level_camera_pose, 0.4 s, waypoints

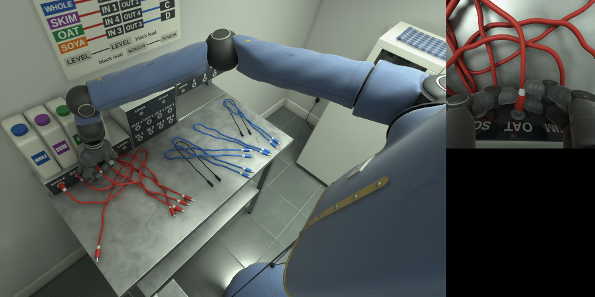R -385 864 550, -14 99 2, -63 -8 -77, 7, tips 0 -15 158, 15 14 160, -15 16 160. Base. Camera 898, 8 77 63, 100 -10 0
R404716387486599502437492423007t500500500i500500500m500500500 B500500500

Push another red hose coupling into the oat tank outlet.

R402716389485599502437492423000t500510495i500492496m500490495
